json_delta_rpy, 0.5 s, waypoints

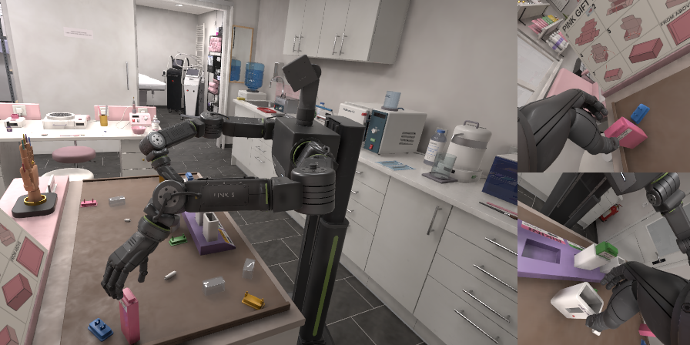R 516 78 965, 12 22 -97, -89 45 0, 54, tips 12 6 105, 18 72 106, 4 72 106, -11 73 103, -23 75 92. L 571 517 991, -1 0 -100, -84 -55 1, 41, tips 13 -13 104, 18 -66 105, 4 -66 106, -11 -66 102, -23 -68 91. Base. Camera 444 1053 1452, -21 -91 -35, -98 18 10

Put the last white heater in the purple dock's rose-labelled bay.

{"right": {"position": {"x": -1.1, "y": -1.1, "z": -20.3}, "rotation": {"roll": 0.4, "pitch": 0.1, "yaw": -0.6}, "index": {"index_x": 0.0, "index_y": -0.5, "index_z": 0.0}, "middle": {"middle_x": 0.0, "middle_y": -0.5, "middle_z": 0.0}, "ring": {"ring_x": 0.0, "ring_y": -0.5, "ring_z": 0.0}, "little": {"little_x": -0.3, "little_y": -0.1, "little_z": -0.5}}, "left": {"position": {"x": 3.6, "y": 1.0, "z": -0.7}, "rotation": {"roll": 0.3, "pitch": -0.5, "yaw": 0.3}, "thumb": {"thumb_x": 0.1, "thumb_y": -0.3, "thumb_z": 0.0}, "index": {"index_x": 0.0, "index_y": 0.4, "index_z": 0.0}, "middle": {"middle_x": 0.0, "middle_y": 0.4, "middle_z": 0.0}, "ring": {"ring_x": 0.0, "ring_y": 0.4, "ring_z": 0.0}, "little": {"little_x": 0.1, "little_y": 0.4, "little_z": 0.0}}, "base": {"forward": 0.0, "left": -0.2, "turn_left": 0.0}}
